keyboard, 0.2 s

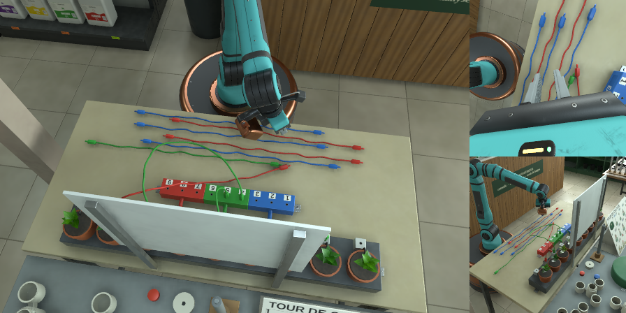R 122 905 604, 31 94 13, 38 0 -92, 25. Camera 1023, -2 87 48, 100 2 0

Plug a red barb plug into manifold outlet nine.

> d19 f18 s41 i2 e4 l4
